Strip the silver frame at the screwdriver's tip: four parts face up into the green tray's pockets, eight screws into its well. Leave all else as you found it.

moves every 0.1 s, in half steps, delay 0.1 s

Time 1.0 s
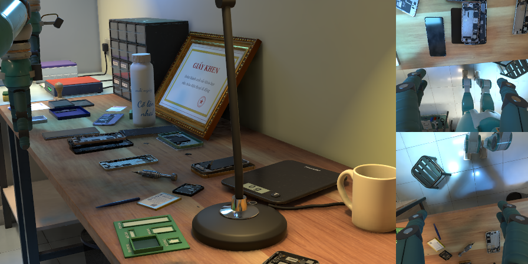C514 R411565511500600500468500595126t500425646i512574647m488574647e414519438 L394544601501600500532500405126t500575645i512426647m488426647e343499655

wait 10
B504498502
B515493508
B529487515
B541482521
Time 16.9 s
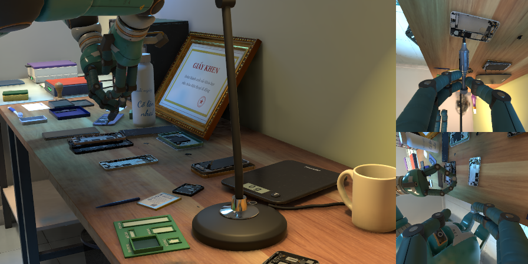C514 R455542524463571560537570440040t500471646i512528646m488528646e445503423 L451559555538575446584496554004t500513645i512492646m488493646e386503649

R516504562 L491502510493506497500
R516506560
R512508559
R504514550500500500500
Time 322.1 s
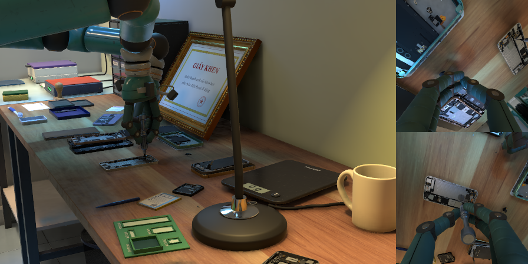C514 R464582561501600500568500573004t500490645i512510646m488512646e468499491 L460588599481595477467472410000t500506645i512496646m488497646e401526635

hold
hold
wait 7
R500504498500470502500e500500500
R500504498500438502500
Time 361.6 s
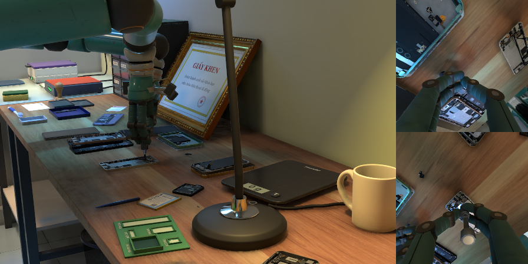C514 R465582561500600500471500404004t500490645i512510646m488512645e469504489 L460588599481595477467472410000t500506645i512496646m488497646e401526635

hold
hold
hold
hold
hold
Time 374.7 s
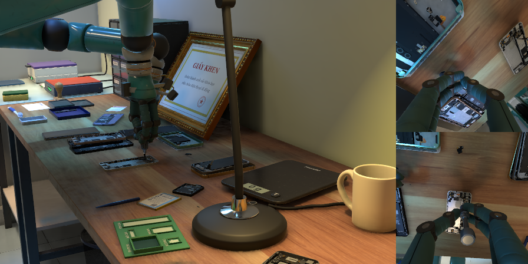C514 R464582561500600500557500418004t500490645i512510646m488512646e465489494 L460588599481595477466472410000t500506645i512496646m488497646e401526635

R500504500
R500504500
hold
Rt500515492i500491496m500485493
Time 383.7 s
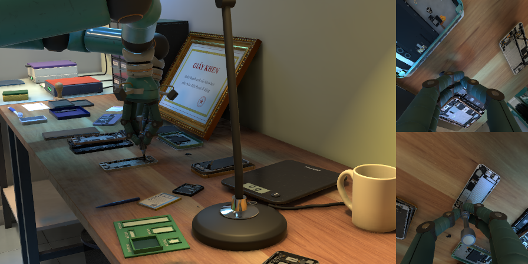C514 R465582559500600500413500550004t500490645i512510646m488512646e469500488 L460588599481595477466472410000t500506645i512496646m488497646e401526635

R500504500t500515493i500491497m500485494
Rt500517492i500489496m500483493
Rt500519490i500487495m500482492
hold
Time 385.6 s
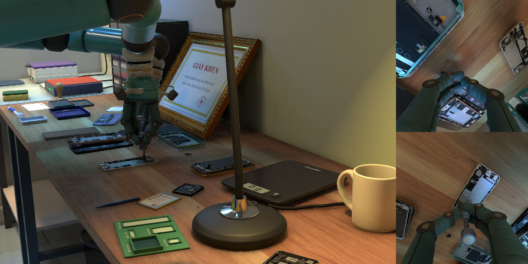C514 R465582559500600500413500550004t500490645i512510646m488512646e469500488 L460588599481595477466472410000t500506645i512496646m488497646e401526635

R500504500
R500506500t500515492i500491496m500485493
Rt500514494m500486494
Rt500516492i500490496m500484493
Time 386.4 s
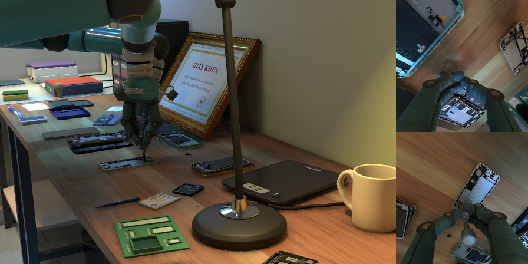C514 R464583559500600500413500550004t500490645i512510646m488512646e469500488 L460588599481595477467472410000t500506645i512496646m488497646e401526635

hold
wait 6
R502504500500470500500e500500500
R502504500498438500500
R502504500498416500500e500504502
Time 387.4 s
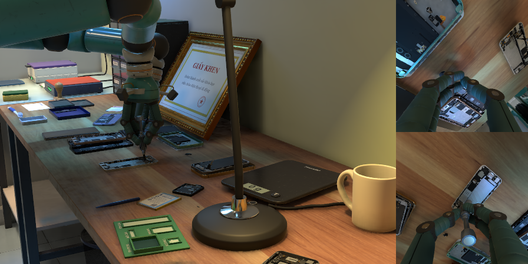C514 R465583559500600500407500537004t500490645i512510646m488512646e469500488 L460588599481595477466472410000t500506645i512496646m488497646e401526635

R502504502498404500500
R502504502500396500500
R500504502500394500500e502510500
R500504502498394500500
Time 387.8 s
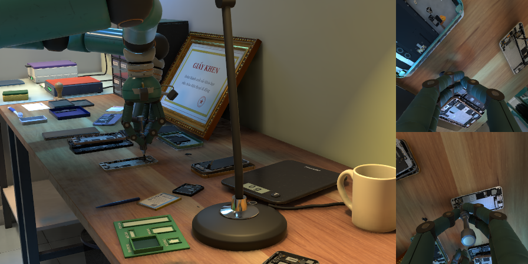C514 R465583560500600500409500459004t500490645i512510646m488512645e469502488 L460588599481595477466472410000t500506645i512496646m488497646e401526635

R501504504498394500500e500504502
R501504504500396500500
R498506502500402500500
R498504500498438500500
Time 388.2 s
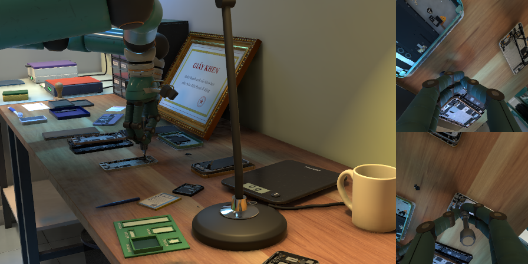C514 R465583560500600500461500408004t500490645i512510646m488512645e469504488 L460588599481595477466472410000t500506645i512496646m488497646e401526635

R500504500500476500500
R500504500500496500500
hold
hold
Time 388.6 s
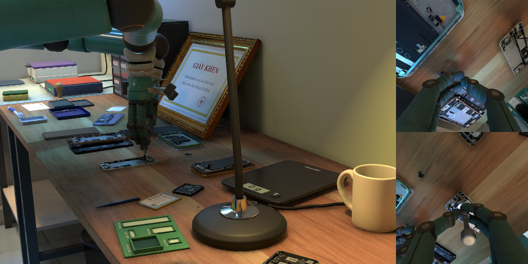C514 R465582560500600500471500404004t500490645i512510646m488512646e469504488 L460588599481595477466472410000t500506645i512496646m488497646e401526635

hold
hold
hold
hold
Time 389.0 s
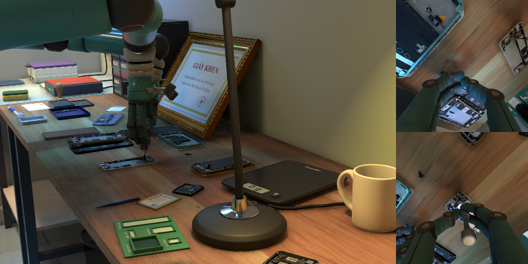C514 R465582560500600500471500404004t500490645i512510646m488512646e469504489 L460588599481595477466472410000t500506645i512496646m488497646e401526635

hold
hold
hold
hold
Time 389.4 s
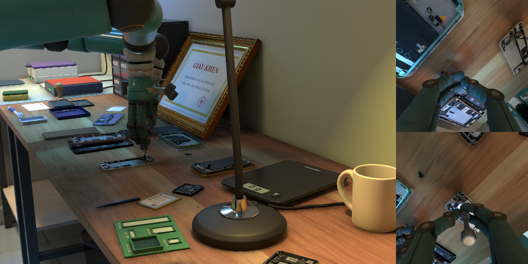C514 R465582560500600500471500404004t500490645i512510646m488512646e469504489 L460588599481595477466472410000t500506645i512496646m488497646e401526635

hold
R500502500
R500500500
R500498500
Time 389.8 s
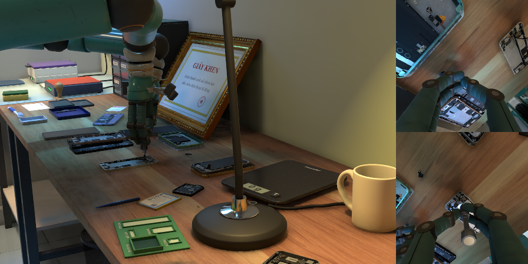C514 R465582560500600500471500404004t500490645i512510646m488512646e469504489 L460588599481595477467472410000t500506645i512496646m488497646e401526635

R500496500t500514494i500493497m500486494
R500492500t500513494e498486500
R500488500e498486500
R500488500500508500500
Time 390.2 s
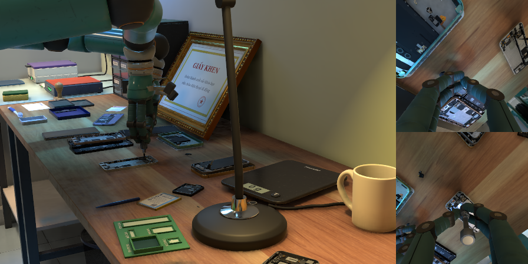C514 R465581560500600500471500404004t500490645i512510646m488512646e469502489 L460588599481595477467472410000t500506645i512496646m488497646e401526635

R502492500500542500500
R502498498500580500500
R500500498502598500500e499494496
R499500496502602500500t500516493i500491497m500485494
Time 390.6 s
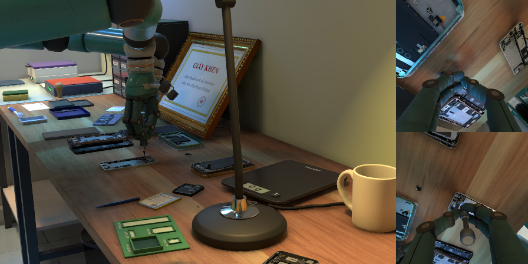C514 R465580560500600500429500429004t500490645i512510646m488512646e469501488 L460588599481595477467472410000t500506645i512496646m488497646e401526635

R500498498500602500500t500518491i500490496m500483493e498486498
R499502496500604500500t500520490i500488495m500482492
R498500498500604500500
R498500498500602502500t500519490e498490500
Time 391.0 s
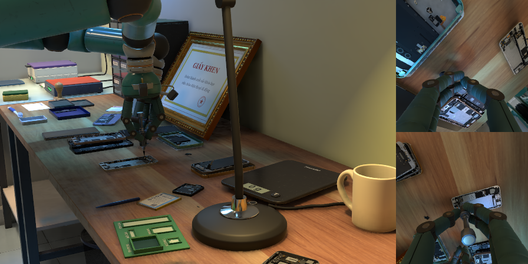C514 R465580559500600500400500498004t500490645i512510646m488512646e469500488 L460588599481595477466472410000t500506645i512496646m488497646e401526635

R498500498500602500500
R498500498500602500500
R496502499502604500500e498492502
R496500501502604500500
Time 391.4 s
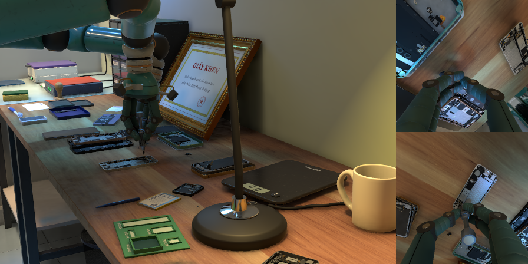C514 R464580559500600500426500567004t500490645i512510646m488512646e468498488 L460589599481595477466472410000t500506645i512496646m488497646e401526635

R498498500500602500500
R498498502500602500500e499488504
R498500502502604500500
R496500503502596500500e495488507
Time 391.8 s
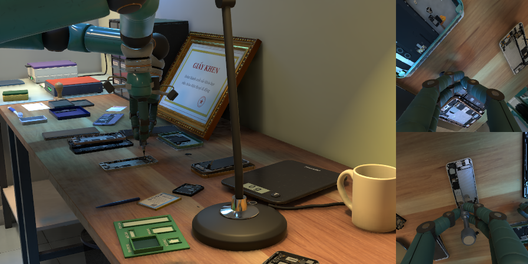C514 R464580559500600500482500598004t500490645i512510646m488512646e468496489 L460588599481595477467472410000t500506645i512496646m488497646e401526635

R498500500500560500500
R500500500500522500500
Rt500517492i500490496m500483493
Rt500513494i500493497m500486494
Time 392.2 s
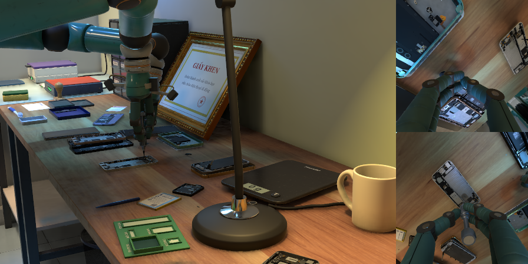C514 R464580559500600500519500598004t500490645i512510646m488512646e467495490 L460588599481595477467472410000t500506645i512496646m488497646e401526635

R500500500500500500500
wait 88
Rt500515493i500492497m500485493
hold
hold
hold
hold
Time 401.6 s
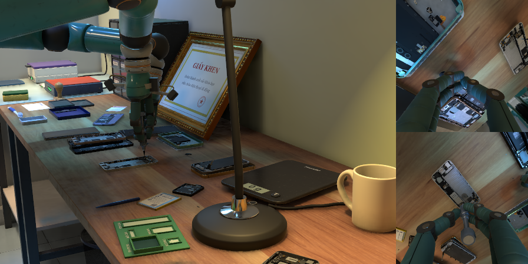C514 R464580559500600500519500598004t500490645i512510646m488512646e467495490 L460588599481595477467472410000t500506645i512496646m488497646e401526635

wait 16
R498498502500544500500
R499498504502588502500e497490505
R501500504502604500500t500516492i500491496m500484493
R500500502500606500500t500518491i500489496m500482492
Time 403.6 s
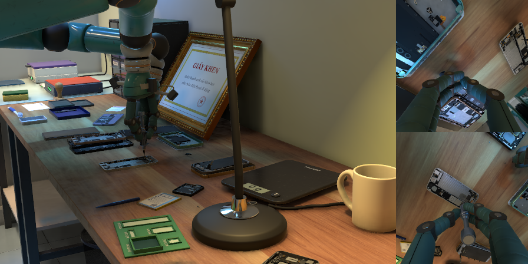C514 R464580560500600500564500577004t500490645i512510646m488512646e467493491 L460588599481595477466472410000t500506645i512496646m488497646e401526635

R500500502500606502500t500520489i500487494m500480490e495488509
R501498504502606500500t500521488
R501498504502606500500i500487494
R501500504502606500500e493484509
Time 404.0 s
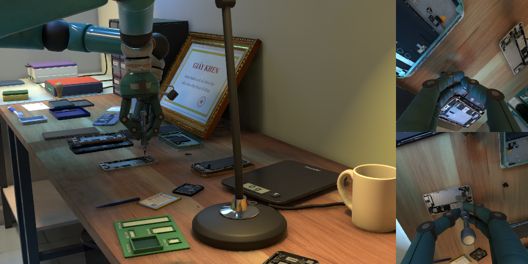C514 R464580561500600500600500509003t500491645i512510646m488512646e466491492 L460588599481595477466472410000t500506645i512496646m488497646e401526635

R504500501500606500500
R504498501500606500500
R504500501502606502500e495488507
R504500501502598500500
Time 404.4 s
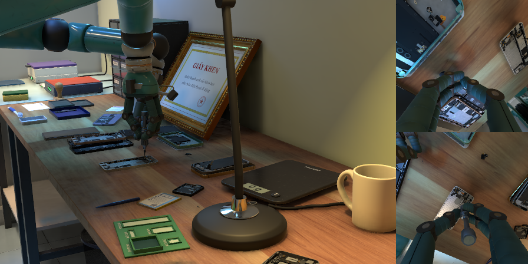C514 R464580561500600500577500436003t500491645i512510646m488512646e465488494 L460588599481595477467472410000t500506645i512496646m488497646e401526635

R502504500500562500500
R500510498500524500500
R500510498t500518490i500489495m500481491
R500508500t500514493i500492497m500485493
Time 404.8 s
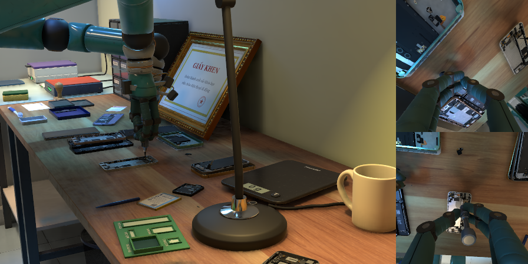C514 R465582561500600500557500418004t500490645i512510646m488512646e464487495 L460588599481595477466472410000t500506645i512496646m488497646e401526635

R498506500
R500504500
R500504500
hold
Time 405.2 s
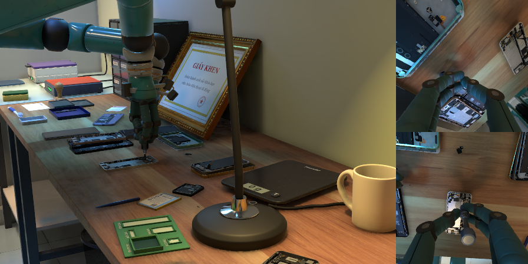C514 R465583561500600500557500418004t500490645i512510646m488512645e465488495 L460588599481595477466472410000t500506645i512496646m488497646e401526635

hold
R500502500
hold
hold
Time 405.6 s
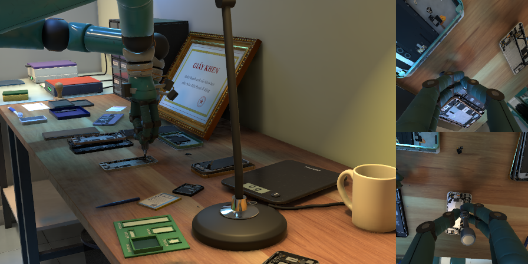C514 R465583561500600500557500418004t500490645i512510646m488512645e465488495 L460588599481595477466472410000t500506645i512496646m488497646e401526635

Rt500517492i500490496m500483493
Rt500519490i500488495m500482492
Rt500520489m500481491
Rt500521489i500487494m500480491
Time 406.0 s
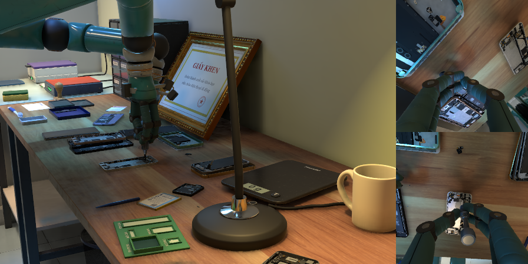C514 R465583561500600500557500418004t500490645i512510646m488512645e465488495 L460588599481595477467472410000t500506645i512496646m488497646e401526635

hold
hold
R500496500
R500492500
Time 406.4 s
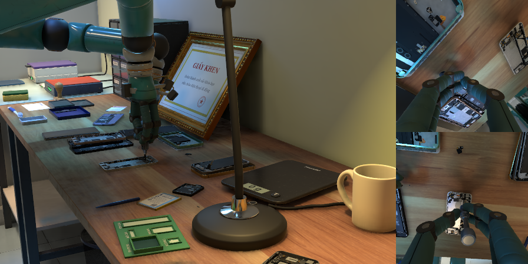C514 R464583561500600500557500418004t500490645i512510646m488512645e465488495 L460588599481595477467472410000t500506645i512496646m488497646e401526635

Rt500518491i500489496m500482492
Rt500514493i500492497m500485493
hold
R498500498
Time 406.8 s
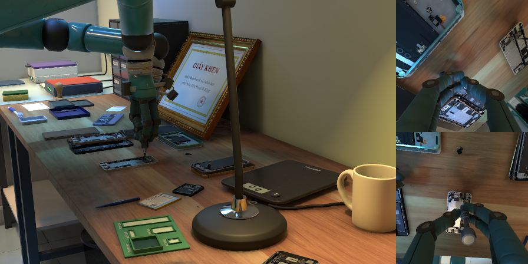C514 R464582561500600500557500418004t500490645i512510646m488512645e464488495 L460588599481595477466472410000t500506645i512496646m488497646e401526635

R498502498
hold
R500504500
R500504500
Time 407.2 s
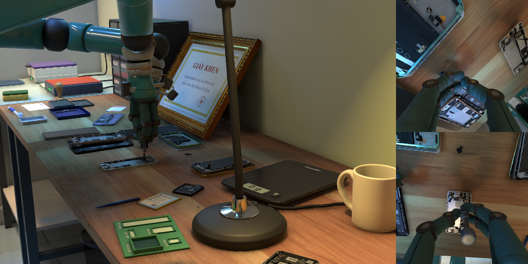C514 R464582561500600500557500418004t500490645i512510646m488512645e465488495 L460588599481595477466472410000t500506645i512496646m488497646e401526635

R500504500
R500504500
hold
Rt500516492i500491496m500484493
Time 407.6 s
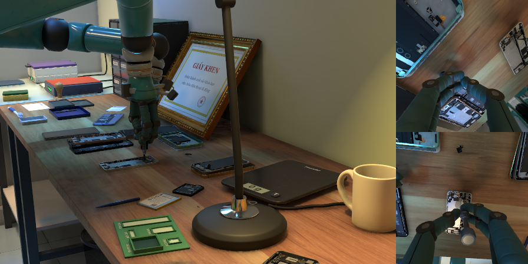C514 R464583561500600500557500418004t500490645i512510646m488512645e465488495 L460588599481595477466472410000t500506645i512496646m488497646e401526635

Rt500518491i500489495m500483492
Rt500520489i500487494m500481491
Rt500521489m500480491
hold
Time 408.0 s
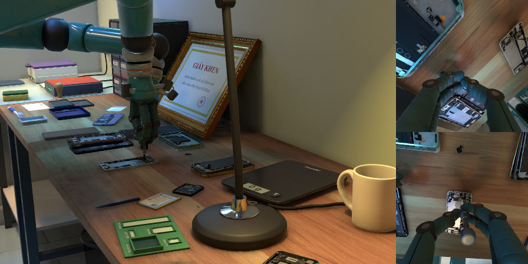C514 R464583561500600500557500418004t500490645i512510646m488512645e465488495 L460588599481595477467472410000t500506645i512496646m488497646e401526635

hold
hold
hold
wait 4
R500498500
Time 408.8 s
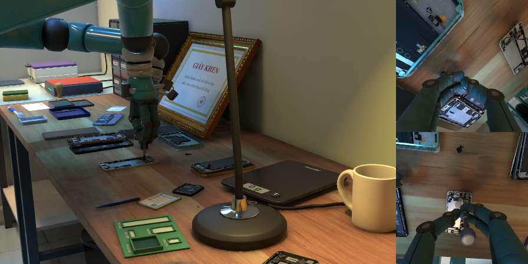C514 R464583561500600500557500418004t500490645i512510646m488512645e465488495 L460588599481595477466472410000t500506645i512496646m488497646e401526635

R500496500
Rt500518491i500489495m500482492
R502498500t500514494i500492497m500485494
R502502500
Rt500515493
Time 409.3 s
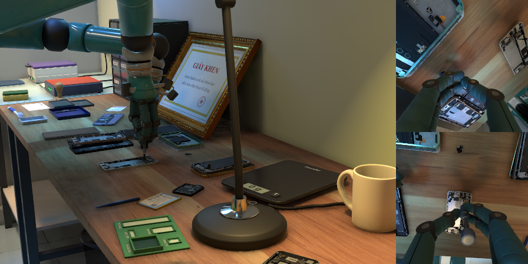C514 R464582561500600500557500418004t500490645i512510646m488512646e465488495 L460588599481595477466472410000t500506645i512496646m488497646e401526635

R500504500
R500504500
hold
Rt500517492i500490496m500483493
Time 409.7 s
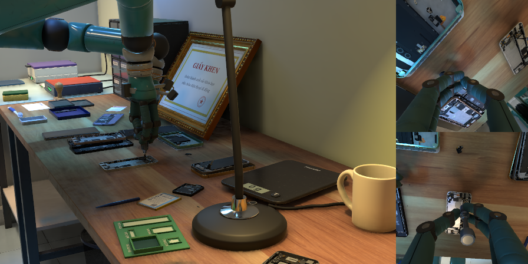C514 R464583561500600500557500418004t500490645i512510646m488512646e465488495 L460588599481595477467472410000t500506645i512496646m488497646e401526635

Rt500519490i500488495m500482492
Rt500521489i500487494m500480491
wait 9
R498504500500472500500e500502502
R498504500498440500500
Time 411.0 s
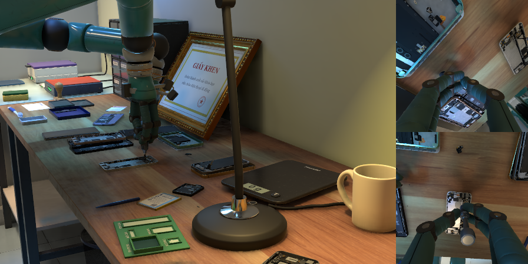C514 R464583561500600500559500419004t500490645i512510646m488512645e465488495 L460588599481595477466472410000t500506645i512496646m488497646e401526635

R496504501498416500500
R498504498498404500500e505512493
R495504497500398500500
R497504496500396500500
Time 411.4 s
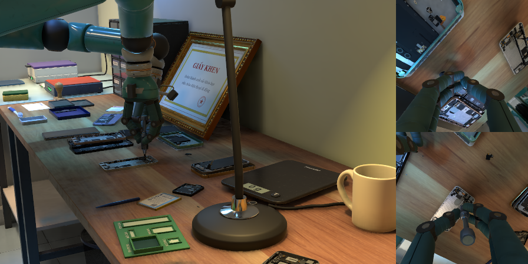C514 R464583561500600500597500478004t500490645i512510646m488512645e466491494 L460588599481595477467472410000t500506645i512496646m488497646e401526635

R497504496498396500500e505514493
R497504496498396500500
R497504496498396500500e503510495
R499504496498402500500
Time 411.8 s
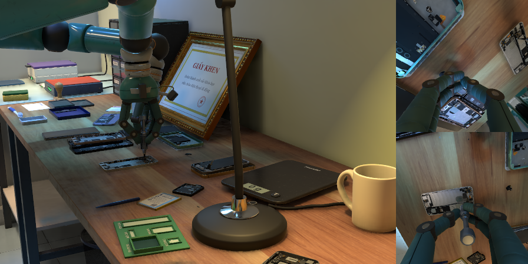C514 R463583560500600500586500550004t500490645i512510646m488512645e467493492 L460588599481595477467472410000t500506645i512496646m488497646e401526636

R499504496500436500500
hold
hold
hold
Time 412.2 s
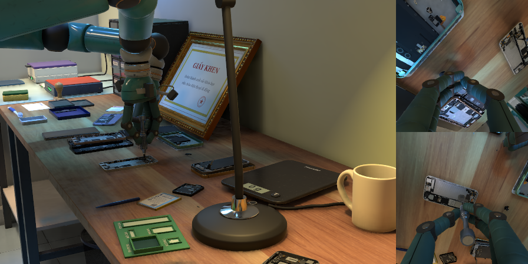C514 R463583560500600500569499572004t500490645i512510646m488512645e467494491 L460588599481595477467472410000t500506645i512496646m488497646e401526635

hold
hold
hold
hold
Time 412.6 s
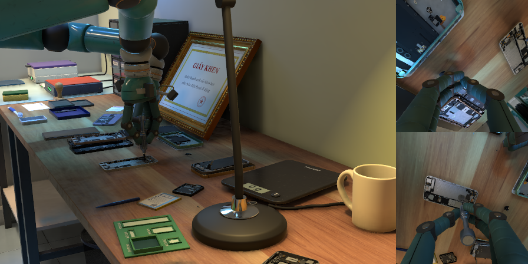C514 R463583560500600500569499572004t500490645i512510646m488512645e467494491 L460588599481595477467472410000t500506645i512496646m488497646e401526635

hold
hold
hold
hold
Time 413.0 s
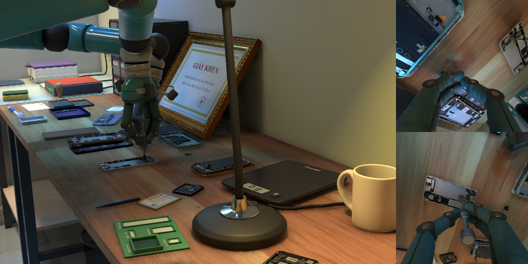C514 R463583560500600500569499572004t500490645i512510646m488512645e467494491 L460588599481595477466472410000t500506645i512496646m488497646e401526635

hold
R500504498498470500500
R500504498498438500500e502506500
R501504496498414500500
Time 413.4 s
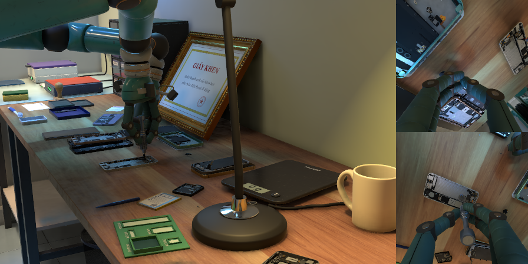C514 R463583560500600500552500585004t500490645i512510646m488512645e467495491 L460588599481595477467472410000t500506645i512496646m488497646e401526635

R501504496498402500500e503508493
R501504496498398500500t500519490i500489495m500482491
R503504495498396500500t500521489i500487495m500480491
R503504495498394500500e503510493
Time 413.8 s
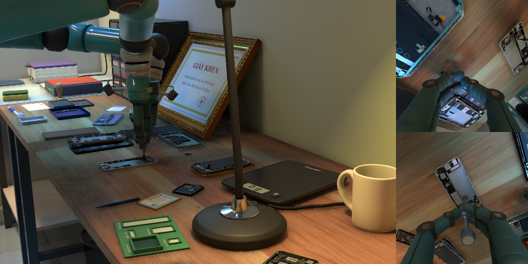C514 R464583559500600500481500598004t500490645i512510646m488512645e468497490 L460588599481595477466472410000t500506645i512496646m488497646e401526635

R504504497498396500500
R502504498498396500500e502506498
R502504498500402500500
R502504500500438500500
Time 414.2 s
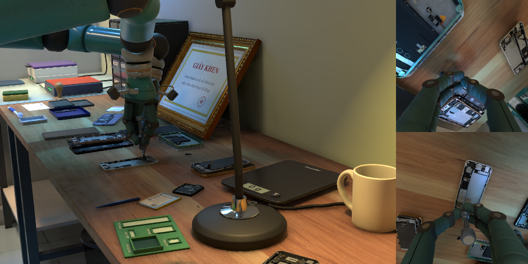C514 R464583559500600500424500565003t500490645i512510646m488512645e468498489 L460589599481595477467472410000t500506645i512496646m488497646e401526635

R502504500498476500500
hold
hold
hold
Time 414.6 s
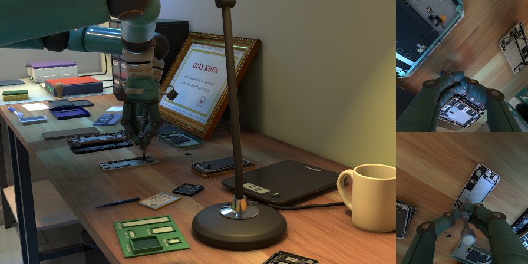C514 R464583559500600500413501550004t500490645i512510646m488512645e468499489 L460588599481595477467472410000t500506645i512496646m488497646e401526635

hold
hold
hold
hold
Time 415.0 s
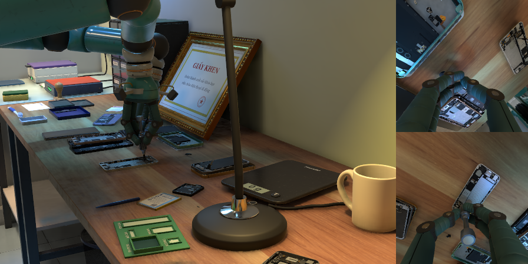C514 R464583559500600500413501550004t500490645i512510646m488512645e468499489 L460588599481595477466472410000t500506645i512496646m488497646e401526635

hold
hold
hold
hold
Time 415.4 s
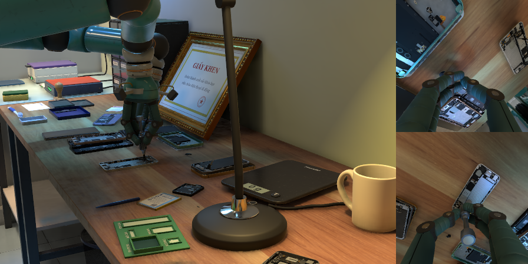C514 R464583559500600500413501550004t500490645i512510646m488512645e468499489 L460588599481595477466472410000t500506645i512496646m488497646e401526635

hold
R500504500500472500500
R500504500500440500500e501504496
R502506500500416500500
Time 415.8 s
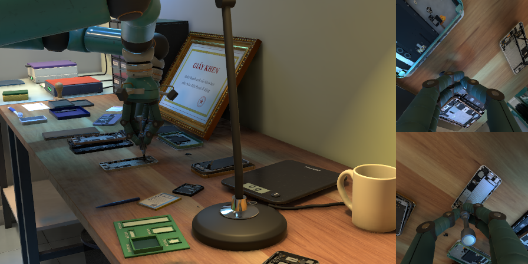C514 R465583559500600500405500531003t500490645i512510646m488512645e468499488 L460588599481595477466472410000t500506645i512496646m488497646e401526635

R502504500498402500500e502508498
R502504502498398500500
R501506504498396500500e501506504
R500506502498396500500
